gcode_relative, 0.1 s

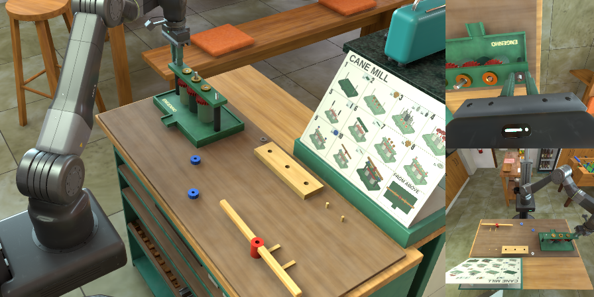R 612 395 167, 0 0 -100, 0 100 0, 21. Base. Camera -90 -961 1019, 43 65 -63, 84 -54 1

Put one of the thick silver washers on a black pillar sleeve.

G91 G1 X-0.2 Y0.1 Z-0.8 A0.0 B0.0 C0.0 S0.0
